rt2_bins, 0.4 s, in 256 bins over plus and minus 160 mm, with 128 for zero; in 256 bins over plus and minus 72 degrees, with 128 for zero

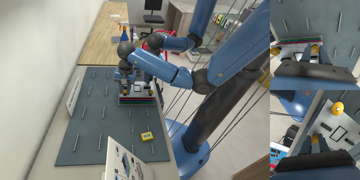R 324 -67 104, 0 0 -100, 73 68 0, 27. L 459 33 103, 0 0 -100, 97 -25 0, 27. Base. Camera 470 554 593, -9 -73 -68, -100 6 6

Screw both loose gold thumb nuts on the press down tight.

0 128 128 128 128 128 128 211 128 128 128 129 128 91 212 128 128 128
